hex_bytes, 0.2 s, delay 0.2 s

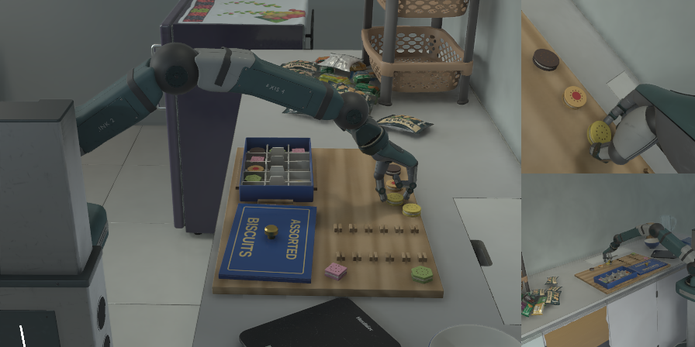R 284 744 1409, 0 100 -1, 99 0 15, 21, tips 14 22 124, 15 71 126, 6 43 73. Base. Camera 783, 0 44 90, 100 1 0

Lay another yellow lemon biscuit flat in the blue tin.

8CF7396AE7FE7FF7B4F37800800800800800800800800800800800800
